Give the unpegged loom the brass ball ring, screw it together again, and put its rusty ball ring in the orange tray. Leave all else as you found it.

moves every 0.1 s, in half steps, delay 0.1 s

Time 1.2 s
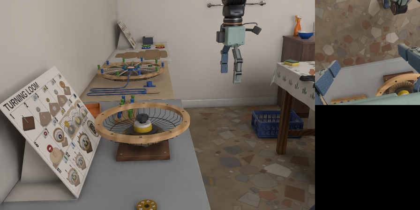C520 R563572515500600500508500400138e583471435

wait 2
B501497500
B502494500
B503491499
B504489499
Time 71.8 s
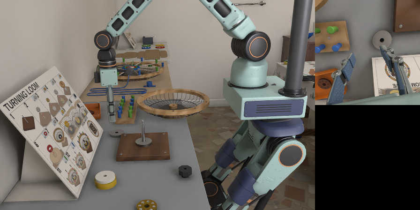C520 R454605518499600501520501402066e523480512

R533504393
R533504395
R531502395e523500447
R533502393
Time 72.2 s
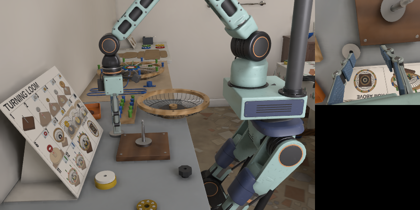C520 R462606495500600500520500402066e528478502

R533504395
R531504395
R531502393
R533504395
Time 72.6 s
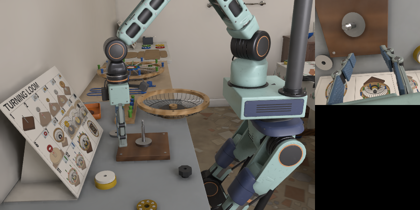C520 R469606471500600500520500402066e533479491

R533504395
R535502391
R533502395
R533504393
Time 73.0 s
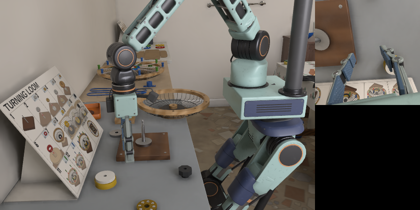C520 R476607448500600500520500402066e537483480

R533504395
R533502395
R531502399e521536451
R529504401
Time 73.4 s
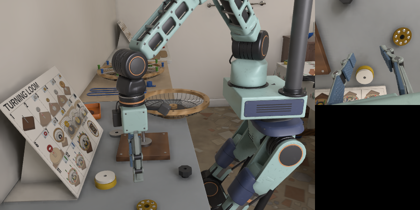C520 R484608425500600501520501402066e541489470

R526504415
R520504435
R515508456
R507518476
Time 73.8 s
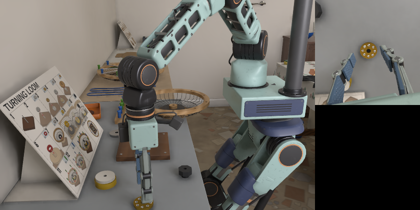C520 R489608407500600501520501402066e544498461

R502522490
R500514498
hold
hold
